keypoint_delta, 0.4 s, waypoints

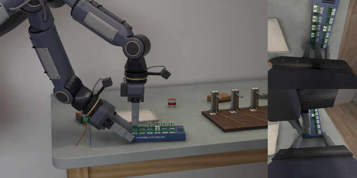R -24 417 1185, 78 62 -1, -2 0 -100, 70. L -7 387 1208, -5 100 1, -1 1 -100, 14. Camera 436, -1 23 97, 100 3 0

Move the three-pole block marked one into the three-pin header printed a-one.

R500504499498503490498503510 L500509500500500515499500487
